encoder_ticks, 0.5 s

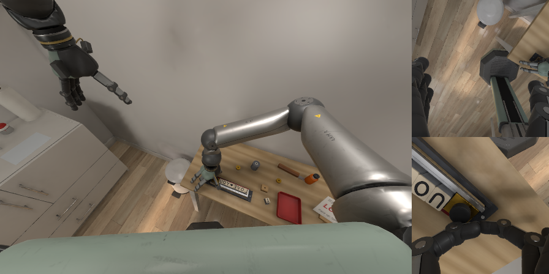R joints 80 15 -112 106 -69 -17 68, 391 -35 39, 1 -1 -100, -38 92 -1, 0, tips 0 -8 127, 23 90 138, 0 5 130, -23 90 138. L joints -26 142 42 104 -79 44 -131, 489 302 463, 0 0 -100, 0 -100 0, 126, tips 0 76 145, 23 -74 147, 0 -74 147, -23 -74 147. Torso joints 829. Base. Camera 130 0 728, 61 -3 -79, -4 -100 0
2960,2219,774,3260,1261,1858,2821,0,0,-8,127,23,90,138,0,5,130,-23,90,138,1750,3663,2522,3230,1147,2548,557,126,0,76,145,23,-74,147,0,-74,147,-23,-74,147,829,0,0,2048

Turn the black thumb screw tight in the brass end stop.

2976,2267,779,3264,1260,1877,2777,0,0,1,121,23,83,143,0,-12,117,-23,83,143,1751,3661,2521,3230,1146,2548,555,126,0,76,145,23,-74,147,0,-74,147,-23,-74,147,828,0,0,2048
